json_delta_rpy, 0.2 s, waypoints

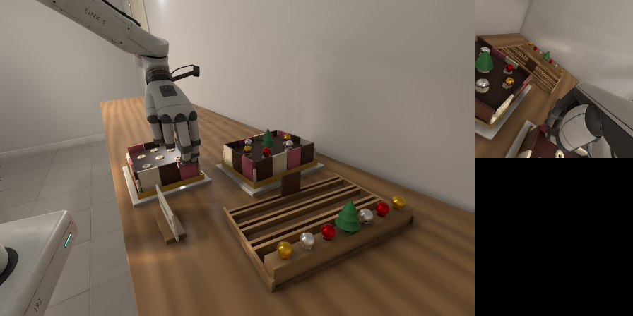R 481 162 888, -2 -4 -100, 16 -99 3, 1, tips 21 54 176, 33 76 178, 9 77 177, -15 60 80, -31 60 73. Camera 438 -406 1121, 27 87 -41, 94 -33 -6

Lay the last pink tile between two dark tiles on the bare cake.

{"arm": {"position": {"x": -1.1, "y": -0.7, "z": -4.6}, "rotation": {"roll": 0.0, "pitch": 0.1, "yaw": 0.0}, "grip": 0.00, "thumb": {"thumb_x": 1.4, "thumb_y": 10.4, "thumb_z": -3.2}, "index": {"index_x": -1.2, "index_y": -5.1, "index_z": -1.9}, "middle": {"middle_x": -0.5, "middle_y": -3.3, "middle_z": -1.2}, "ring": {"ring_x": -0.3, "ring_y": 0.4, "ring_z": -0.4}, "little": {"little_x": 0.8, "little_y": -0.5, "little_z": 0.3}}}
